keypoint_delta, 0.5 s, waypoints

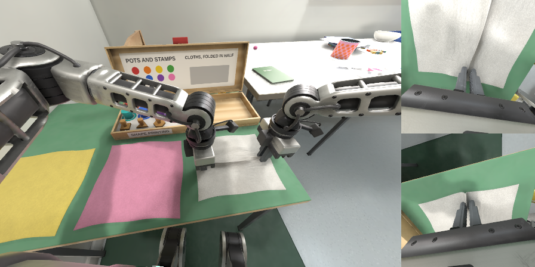R 204 372 246, -5 100 0, 15 0 -99, 8. L 8 372 215, 5 100 1, 15 0 -99, 9. Base. Head 4 47. Camera 386, 0 73 68, 100 0 0

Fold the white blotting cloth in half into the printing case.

R500503501502500494500500504 L500500500501500496499500504 B500500499
